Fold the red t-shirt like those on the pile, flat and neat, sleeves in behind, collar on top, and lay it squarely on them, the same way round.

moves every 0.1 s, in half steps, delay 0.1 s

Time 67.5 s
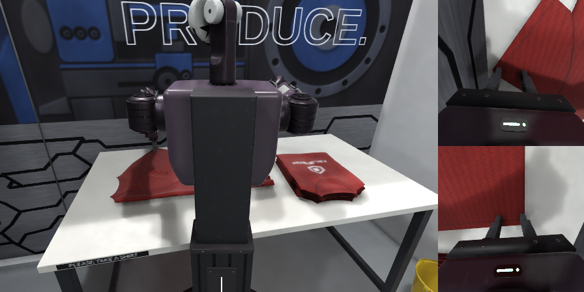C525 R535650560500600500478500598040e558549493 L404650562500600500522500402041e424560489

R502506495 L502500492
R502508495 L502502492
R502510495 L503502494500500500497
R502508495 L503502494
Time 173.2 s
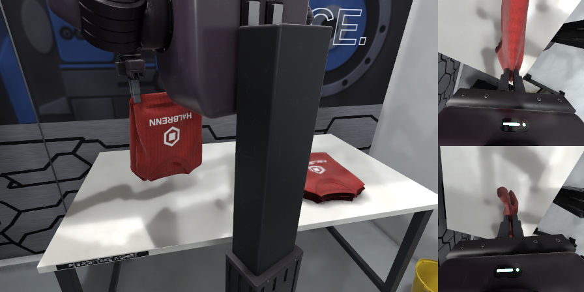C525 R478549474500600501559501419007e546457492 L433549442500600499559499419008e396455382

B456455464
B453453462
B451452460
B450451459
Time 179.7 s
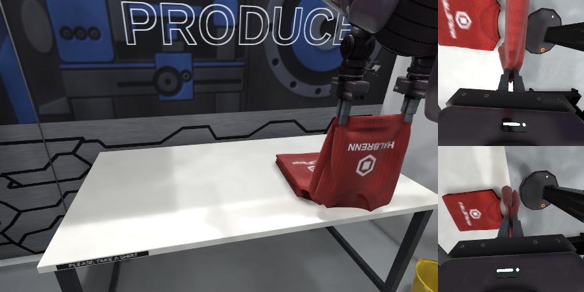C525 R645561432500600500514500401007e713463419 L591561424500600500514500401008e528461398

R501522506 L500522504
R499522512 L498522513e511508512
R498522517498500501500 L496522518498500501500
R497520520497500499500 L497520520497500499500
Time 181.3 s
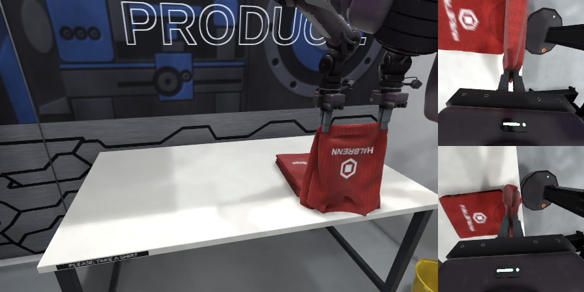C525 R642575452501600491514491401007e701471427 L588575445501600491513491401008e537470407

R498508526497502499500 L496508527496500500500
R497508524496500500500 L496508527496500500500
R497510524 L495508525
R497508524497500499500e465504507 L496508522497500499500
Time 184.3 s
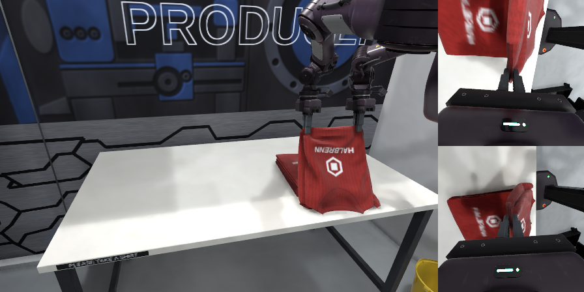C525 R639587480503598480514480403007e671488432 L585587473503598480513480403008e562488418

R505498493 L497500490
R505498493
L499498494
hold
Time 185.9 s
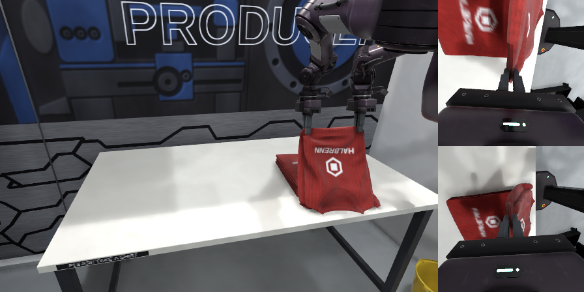C525 R639588479503598480514480403007e674487433 L584588472503598479513479403008e560488420

R502498483 L499498482 B506500500
R503496480 L500498479 B507500500
R503498480 L501498481 B507500500
R504500482 L501498481 B508500501
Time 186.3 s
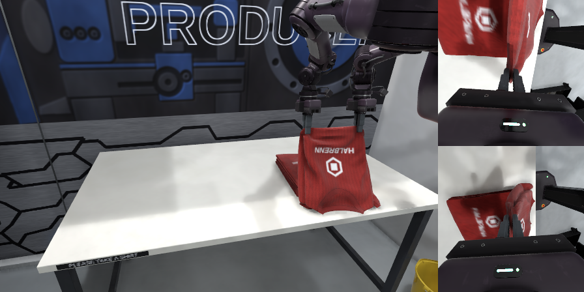C525 R639587479503598480514480403007e677486436 L584588472503598479513479403008e557487422

R504498478 L502498478 B509499501
R504498478 L501498477 B509499500
R506498477 L503498476 B510500500
R505498475 L503498476 B511500500
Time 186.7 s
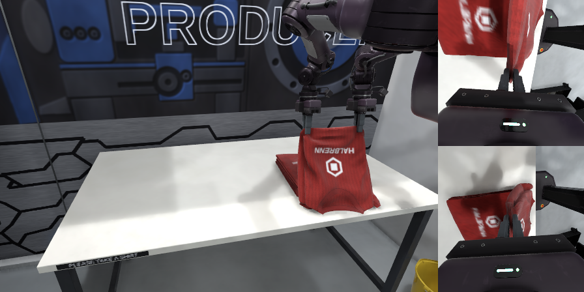C525 R639588479503598480514480403007e680485440 L584588472503598479514479403008e552486424

R504498473 L502498474500502500500 B511500500
R504498473 L502498474 B512500500
R504498473 L503498471 B512500500
R505498472 L503500471 B513500501
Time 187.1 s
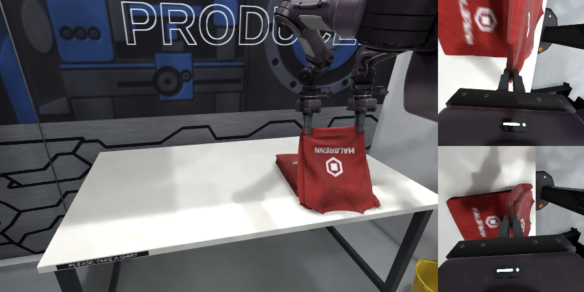C525 R639588479503598480514480403007e685484445 L584587472503598479513479403008e548484428

R504498470 L504498470 B513500501
R504498470500502500500 L503498469 B514499500
R503498469 L503498469 B514499500
R505498468e508494498 L503498469 B515500500
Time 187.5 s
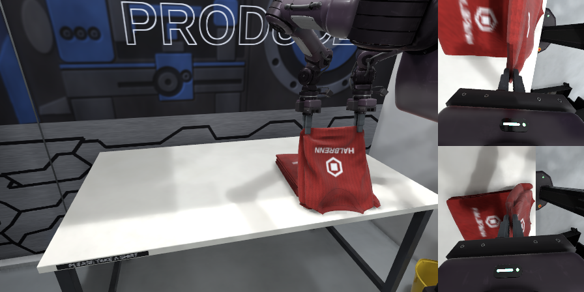C525 R639588479503598480513480403007e689484450 L584588472503598479513479403008e542484432

R505498468 L503498469 B515500500
R504498466 L503498467 B516500501
R504498466 L503498467 B516500501
R504498466 L503498467 B516500500
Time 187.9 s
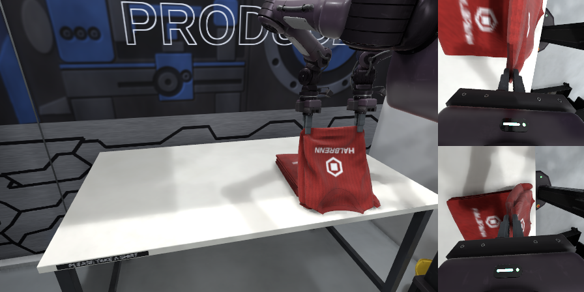C525 R639588479503598480513480403007e692482456 L584588472503598479513479403008e537484437

R504498466 L504500466e491496496 B516499500
R506498465 L505498463 B516499501
R506498465 L505498463 B517500501
R506500465 L503498464 B517500500
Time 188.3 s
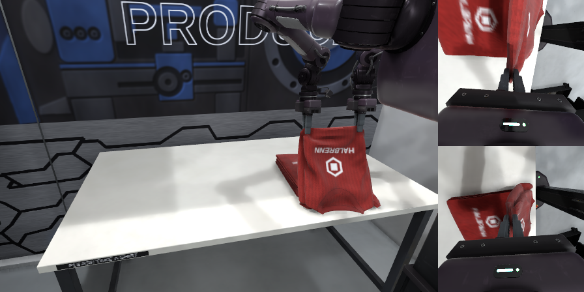C525 R639587479503598480513480403007e695482462 L584588472503598479513479403008e533483442

R503500464 L502500465 B517500500
R503498464 L503500464 B517500500
R505498463 L505498463 B517499500
R505498463 L505498463 B517499501
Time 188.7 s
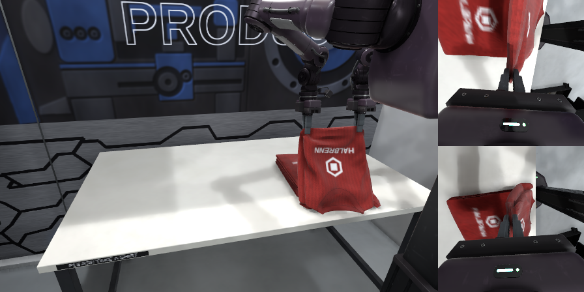C525 R639588479503598480514480403007e698482469 L584588472503598479513479403008e529483448

R507498462 L505498463 B517500501
R505498463 L503498464 B518500500
R503500464 L503498464 B518500500
R503500464e504498498 L503500464e496496497 B517500501
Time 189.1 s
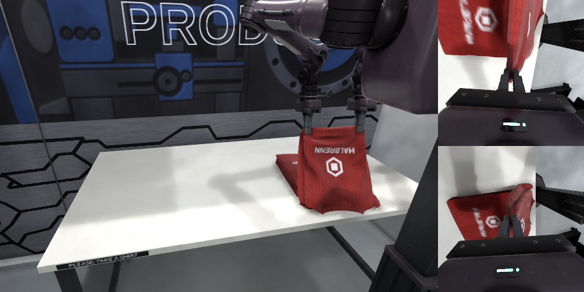C525 R639587479503598480514480403007e700483476 L584587472503598479513479403008e525484454

R506498465e505496497 L503500464 B517499501
R506496465e505502497 L503498464 B517499500
R506498465e506500499 L506498465 B516500500
R506500465 L506498465500502500500 B516500500
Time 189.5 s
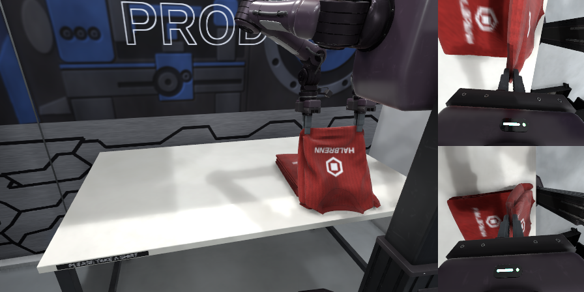C525 R639587480503598480514480403007e701483483 L584588472503598479514479403008e523484460

R504500466499502498500 L502498465 B516500501
R503498467 L503500467 B516500501
R503498469 L503500469 B515500500
R505498468 L503498469 B515499500
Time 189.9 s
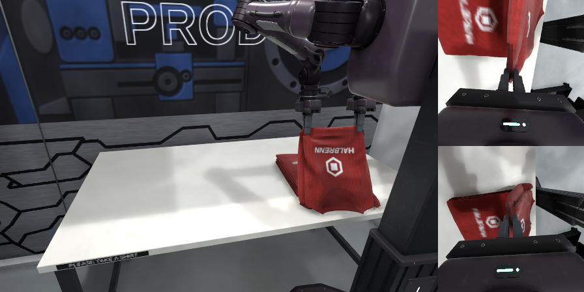C525 R639588479503598480513479403007e701483490 L584588472503598480513479403008e520484466

R505498468 L504498470 B515499500
R506498469 L504498470 B515500501
R504500470 L504498470 B514500500
R503500471 L503500471 B513500500
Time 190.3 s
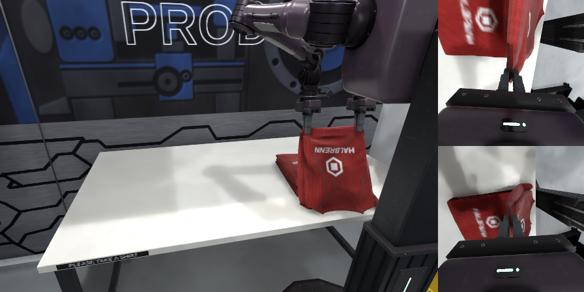C525 R639587480503598480513479403007e702484496 L584587472503598479513479403008e518485472

R504498473 L503500471 B513500500
R504498473 L503498471 B512500501
R502498474 L503498476 B512499501
R503498476 L503498476 B511499500
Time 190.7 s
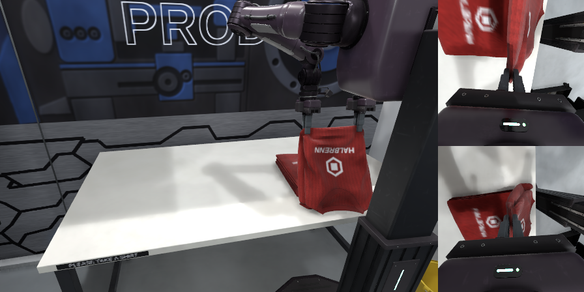C525 R639587480503598479513479403007e701485502 L584588472503598479513479403008e517486478

R506500477 L504498478 B511500500
R504500478 L502498478 B510500500
R502498478 L502500478 B510500500
R503498480e503496501 L501500481 B509500500
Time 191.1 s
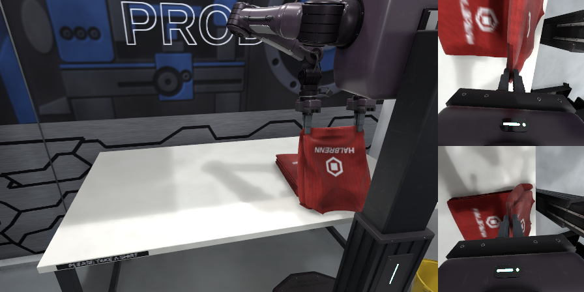C525 R639588480503598479513479403007e701486506 L584587472503598479513479403008e516487482

R502500483e500496500 L501498481e502494504 B508500500
R502498483e501498502 L502498483 B507500501
R502498483 L503498485 B507500501
R501500486 L501500486 B506500500
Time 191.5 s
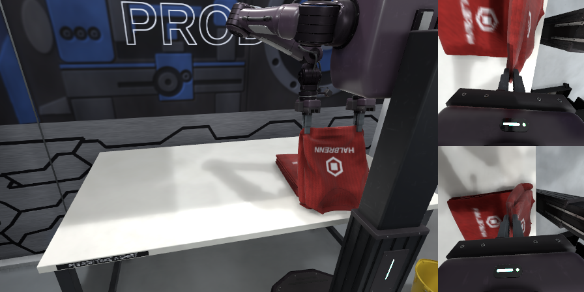C525 R639587480503598479513479403007e700486510 L584587472503598479513479403008e516486486

R501500488 L501500488 B505500500
R501498488 L501498488 B505500500
R501498490 L501498488 B504499500
R502498492 L500498491 B503499500
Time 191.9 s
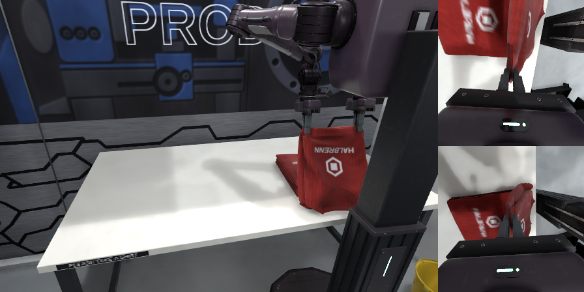C525 R639588480503598479513479403007e699486513 L584587472503598479514479403008e516487489

R502498492 L501498493 B502500500
L502498495 B502500500
R500500496 L500500496
hold
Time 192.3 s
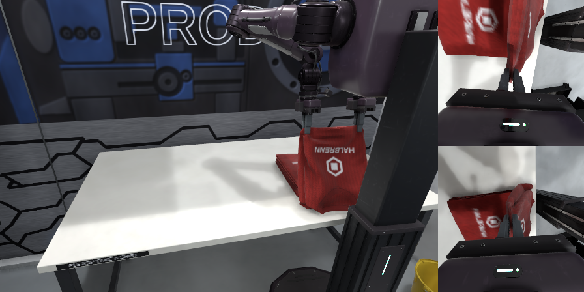C525 R639587480503598479513479403007e699487514 L584587473503598479513479403008e516487490

hold
hold
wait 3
Re504502498 L501498497e496502497
R501498497 Le498506496
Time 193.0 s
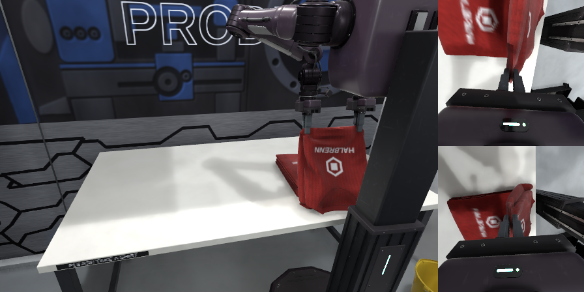C525 R639588480503598479513479403007e699487514 L584588472503598479514479403008e516487490

R501496497e507510496 L499496498e494508494
Re509510495 Le493510492
Re510514493 Le493514492
Re510514493 Le493514490
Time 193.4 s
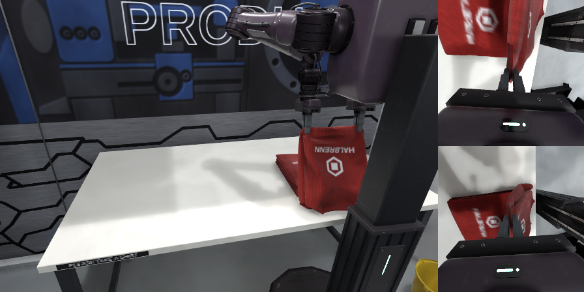C525 R639587480503598480513479403007e701488513 L584587472503598479514479403008e515489489

Re510514493 L501498497e493514490
Re509514491 Le495514491
R501500497e508512493 Le495512491
R501500497e506510494 L501500497e496510493
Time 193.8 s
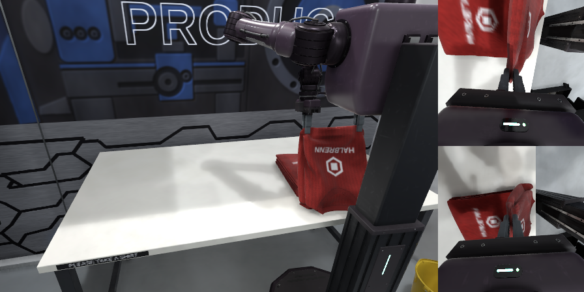C525 R639587480503598480513479403007e703492512 L584587472503598480514479403008e514492487

Re503508496 Le498508496
hold
hold
hold
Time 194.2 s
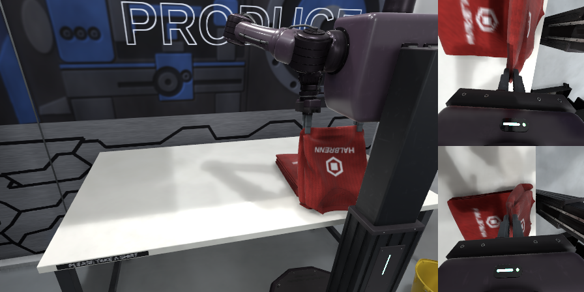C525 R639587480503598480513479403007e703493511 L584587472503598480514479403008e513494486

hold
hold
R501500497
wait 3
R500502500 L498502501
R498504505498500501500 L498504505498502501500
R498504508 L499504507
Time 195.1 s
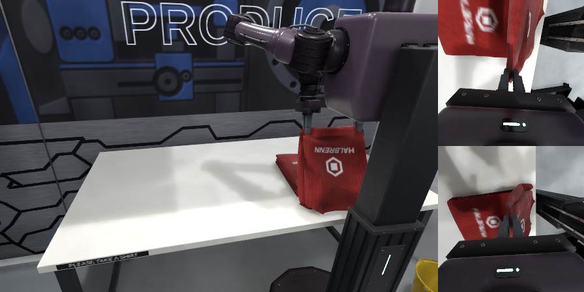C525 R639588480503598479513479403007e703493511 L584588473503598479513479403008e513494486

R500504509497500499500 L499506510497500499500
R501506511497500499500 L499506510497500499500
R498508513497500499500 L497506511497500499500
R498508513497500499500 L498508513497500499500
